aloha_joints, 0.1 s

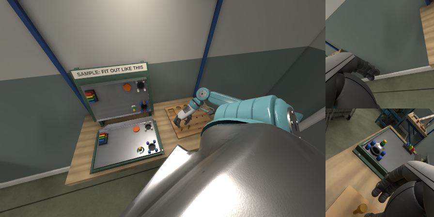R joints -42 53 32 106 96 -66 -73, 247 -442 83, 0 0 -100, 54 84 0, 30, tips 15 24 124, 24 69 126, 6 69 126. L joints 11 65 -5 144 49 -88 49, 361 302 255, 0 0 -100, -100 0 0, 96, tips 15 12 123, 21 -106 124, 4 -106 125. Torso joints 436. Base. Head -50 46. Camera 83 -62 634, 45 -53 -72, -76 -65 0
[0.186, 1.140, -0.088, 2.512, 0.849, -1.540, 0.858, 1.00, 0.015, 0.012, 0.123, 0.021, -0.106, 0.124, 0.004, -0.106, 0.125, -0.733, 0.918, 0.561, 1.855, 1.669, -1.154, -1.275, 0.31, 0.015, 0.024, 0.124, 0.024, 0.069, 0.126, 0.006, 0.069, 0.126, 0.436, 0.000, 0.000, 0.000, -0.869, 0.804]

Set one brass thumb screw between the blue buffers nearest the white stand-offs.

[0.185, 1.140, -0.088, 2.512, 0.849, -1.540, 0.858, 1.00, 0.015, 0.012, 0.123, 0.021, -0.106, 0.124, 0.004, -0.106, 0.125, -0.727, 0.918, 0.551, 1.846, 1.663, -1.152, -1.279, 0.31, 0.015, 0.024, 0.125, 0.024, 0.069, 0.126, 0.006, 0.069, 0.126, 0.436, 0.000, 0.000, 0.000, -0.869, 0.804]
